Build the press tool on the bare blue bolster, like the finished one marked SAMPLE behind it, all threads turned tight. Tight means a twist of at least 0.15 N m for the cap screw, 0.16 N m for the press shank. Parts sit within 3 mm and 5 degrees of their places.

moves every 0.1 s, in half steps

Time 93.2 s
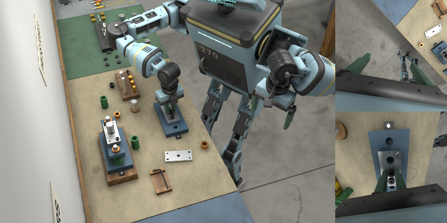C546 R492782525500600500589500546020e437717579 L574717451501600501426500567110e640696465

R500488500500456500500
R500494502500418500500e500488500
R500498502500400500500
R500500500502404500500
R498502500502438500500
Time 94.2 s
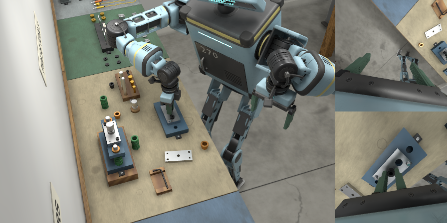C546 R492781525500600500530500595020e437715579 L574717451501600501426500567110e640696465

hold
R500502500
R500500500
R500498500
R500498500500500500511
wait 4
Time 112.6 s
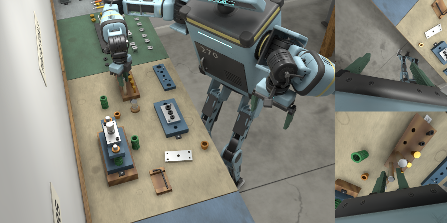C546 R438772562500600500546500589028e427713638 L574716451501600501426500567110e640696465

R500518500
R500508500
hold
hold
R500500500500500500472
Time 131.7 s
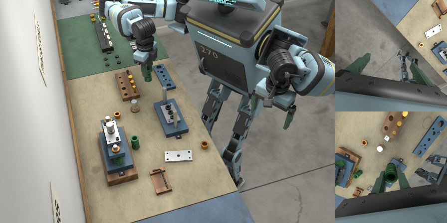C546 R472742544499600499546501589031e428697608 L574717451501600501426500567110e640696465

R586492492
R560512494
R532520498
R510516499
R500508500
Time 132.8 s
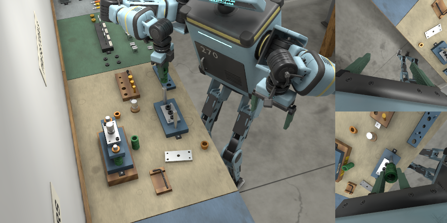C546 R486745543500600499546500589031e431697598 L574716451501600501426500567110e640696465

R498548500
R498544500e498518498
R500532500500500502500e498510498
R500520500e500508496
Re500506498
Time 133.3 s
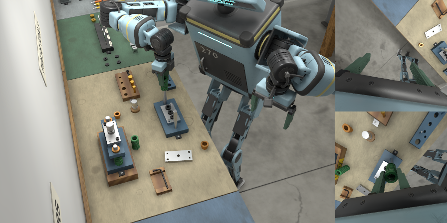C546 R485755543499600500546501589031e430702597 L574716451501600501426500567110e640696465

hold
hold
R500500500
hold
hold
R500516500
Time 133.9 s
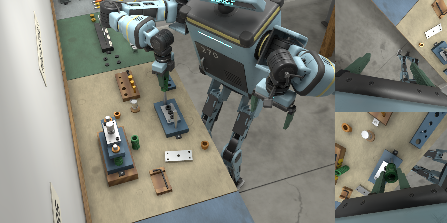C546 R485756543499600500546501589031e430702597 L574717451501600501426500567110e640696465

R500532500
R500546500
R500554500
R500558500e498528498
R500556500e500524496
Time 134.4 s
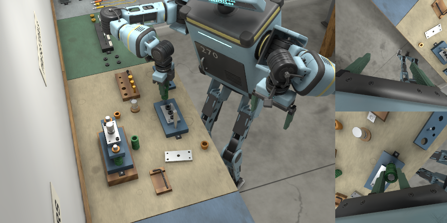C546 R485770543499600500546500589031e430709596 L573716451501600501426500567110e640696465

R500552500
R500546500
R500532500
R500518500500500500510
R500508500
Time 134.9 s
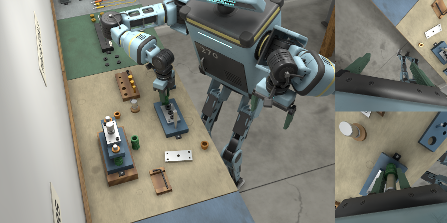C546 R486779543500600500546500589039e429715596 L574716451501600501426500567110e640696465

hold
hold
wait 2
R500478500
R500454500
R500426502
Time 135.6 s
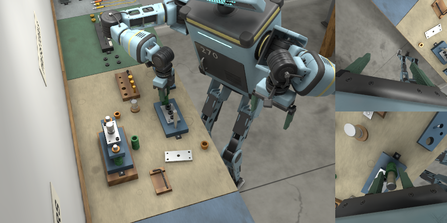C546 R485774543499600500546500589041e429712596 L573717451501600501426500567110e640696465

R502408502e502446506
R502418500e504448504
R500444500
R500472500
hold
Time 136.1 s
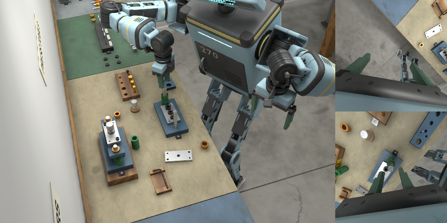C546 R486757543499600500546500589041e430702597 L574717451501600501426500567110e640696465

hold
R500500500
hold
B500502498
B501506494
B502510490
B503514486
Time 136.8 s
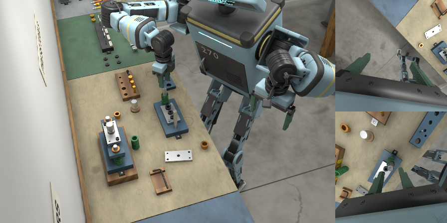C546 R486757543499600500548500588041e432702597 L573716449501600500427500569110e639696462

B503518483
B504522479
B505525476
B505527473
B506530470
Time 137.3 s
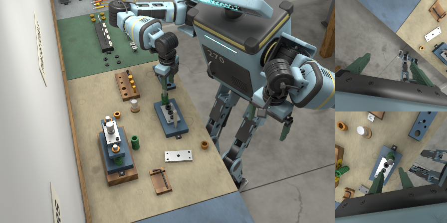C546 R490757539499600500555500584041e440702598 L568716439501600500433500574110e636696446

B507533467
B507535466
B507536464
B508537463
B508538463
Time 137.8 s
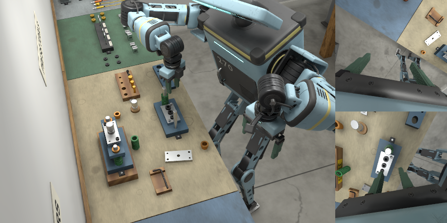C546 R495757533499600500565500576041e453702598 L560716423501600500443500583110e627696421

B508538463
B508537463
B508537463
B507536465
B507534466
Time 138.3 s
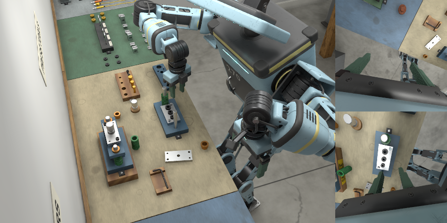C546 R500757526499600500575500566041e468702596 L548717408501600500456500590110e615696397

B507531468
B506529471
B505527474
B504524477
B504520480
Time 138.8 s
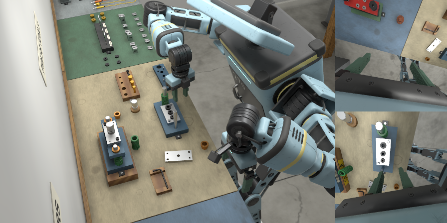C546 R503757520499600500582500558041e478702593 L538717397501600500465500594110e603696379

B503516483
B502513487
B502509492
B501505496
hold
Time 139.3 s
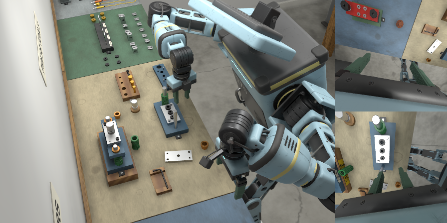C546 R504757517499600500584500554041e482702592 L534717393501600500469500595110e598696372

hold
hold
hold
hold
R494486494500498500503
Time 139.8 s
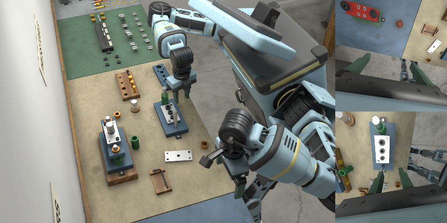C546 R504757518499600500584500554041e482702592 L534717394501600500469500595110e598696372

R483472489500494500500
R458472475500484502500
R433482460502472502500
R418498449502464502500
R412510446502462504500
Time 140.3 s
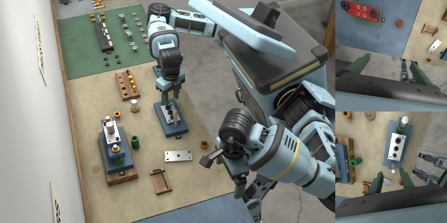C546 R490752509498600501572501569044e481701585 L534716394501600500469500595110e598696372

R410520446502462504500e493510448
R412528446502462504500e494510446
R414536447502464504500
R414542447502466504500
R418550449502466504500
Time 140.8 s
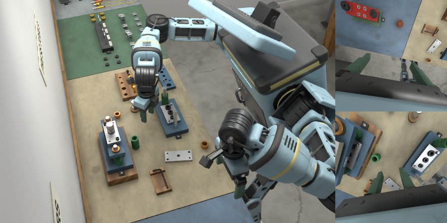C546 R467760494495600502545500589044e480706570 L534716394501600500469500595110e598696372

R427558455500470504500
R448558467500480502500
R467552480500490502500
R485536491
R496520498
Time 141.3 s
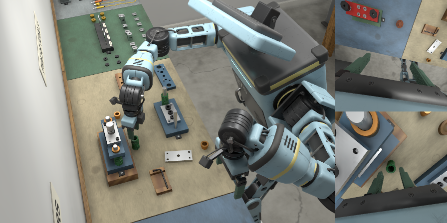C546 R455773487494600502530500595044e480713559 L534717394501600500469500595110e598696372

R500508500
hold
hold
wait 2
R500516500
R498534500
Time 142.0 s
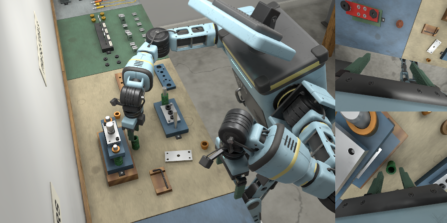C546 R455775487493600502530500595044e480715559 L534716394501600500469500595110e598696372

R498546500
R500546498
R500534498
R500520500
hold
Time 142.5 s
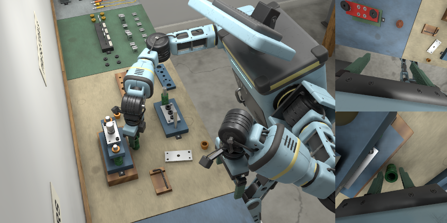C546 R454785486493600502530500595044e481720558 L534717394501600500469500595110e598696372

R500502500
R500500500500498500460
R500500500500498500460
R500500500500500500460
R500500500500500500469
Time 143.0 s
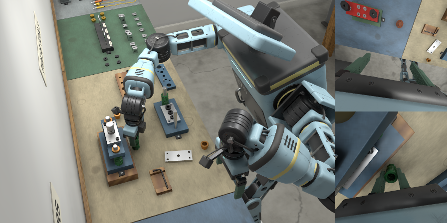C546 R454786486493600502529500596031e481720558 L534717394501600500469500595110e598696372

hold
hold
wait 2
R504478502
R510454505
R529426514
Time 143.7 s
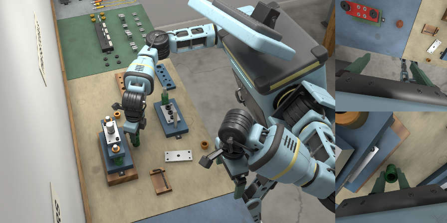C546 R456779487493600502529500596030e480717560 L534717394501600500469500595110e598696372

R554410527
R570402533
R579406539
R585410541e505442546
R589412542e507446544
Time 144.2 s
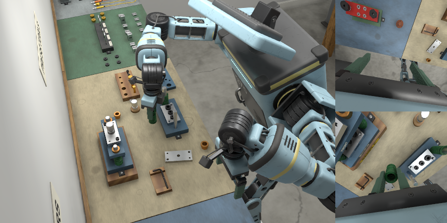C546 R476754497493600502529501596030e480704572 L534716394501600500469500595110e598696372

R591420544e508454538
R591432544e510458531
R579456537
R560484530
R533504516
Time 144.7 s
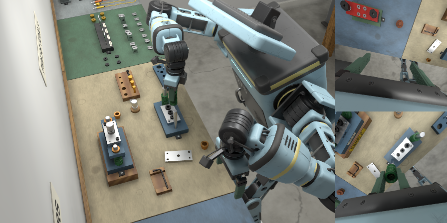C546 R496742507493600502529500596030e482695581 L534717394501600500469500595110e598696372

R510512505
R502510500
R500504500
R500500500500500502500
hold
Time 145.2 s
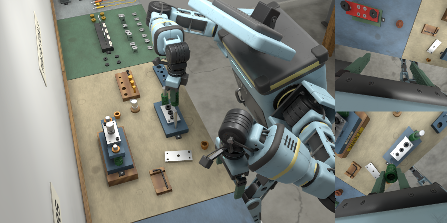C546 R496744507493600502529500596030e482695581 L534716394501600500469500595110e598696372

hold
hold
R500520500
R502540500500500498500
R500548500
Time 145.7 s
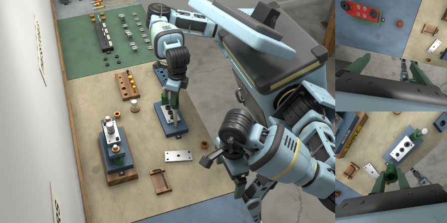C546 R497749507494600502529500596030e481698581 L534717394501600500469500595110e598696372

R500544500
R500534500
R500520500
R500508500500502500500
hold
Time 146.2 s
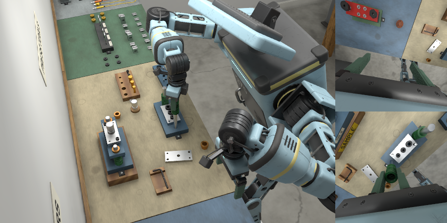C546 R496756507494600502530500595030e480702581 L534716394501600500469500595110e598696372

R500500500
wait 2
R500516500
R500532500
R500546500
R500552500
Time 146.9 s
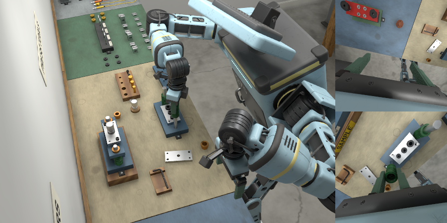C546 R496762507494600502530500595030e480706581 L534717394501600500469500595110e598696372

R500558500e498526500
R500556500
R500552500
R500548500
R500532498
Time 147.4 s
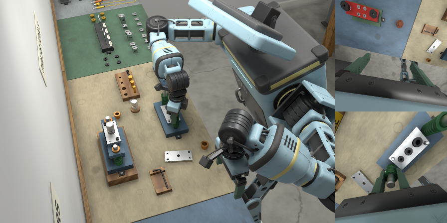C546 R496777507494600502530500595030e479714580 L534717394501600500469500595110e598696372

R500518500500500500511
R500506500
R500502500
hold
hold
hold
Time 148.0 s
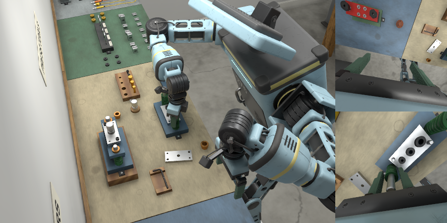C546 R496779507494600502530500595041e479715580 L534717394501600500469500595110e598696372

R500478500
R500450500
R500418500
R500400504500500500530
R497410522500506500500e508444526
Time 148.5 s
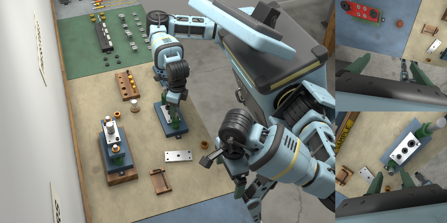C546 R496761508493600502531500595054e480707581 L534717394501600500469500595110e598696372

R495438548500512500500
R491462579498522498500
R486480599496532498500
R483494611498536498500
R485504613498536498500
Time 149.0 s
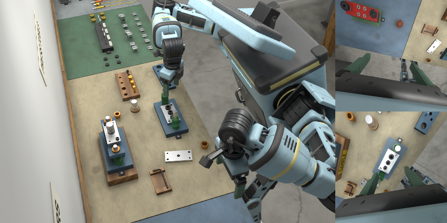C546 R492754532495600501554502584071e486703605 L534716394501600500469500595110e598696372

R485512611498534496500e562514614
R485518609500534498500
R485522609500534498500
R485528609500532498500
R485530609498532498500
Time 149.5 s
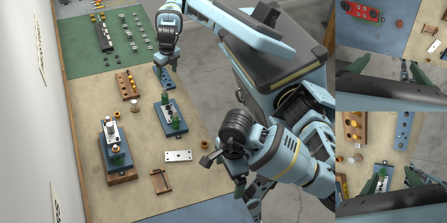C546 R488759562497600501577502563071e505709634 L534717394501600500469500595110e598696372

R487536607500532498500
R487544603500532498500
R485550601500532498500
R486560595500530498500
R489568583500524498500
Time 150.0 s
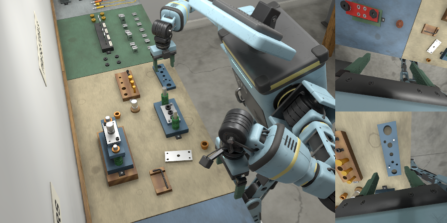C546 R484773589500600500592500538071e529714650 L534716394501600500469500595110e598696372

R492568559500514500500
R494560534500506500500
R497542514
R498522504
R500510500
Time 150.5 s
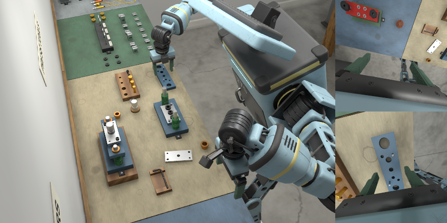C546 R483785596500600500594500534071e534715652 L534717394501600500469500595110e598696372

hold
hold
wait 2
R500512498
R500526498
R500534500
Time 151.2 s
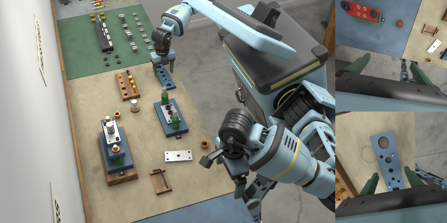C546 R483788596500600500594500534071e533716652 L534717394501600500469500595110e598696372

R498532500
R500524500
R500514500
R500506500
hold
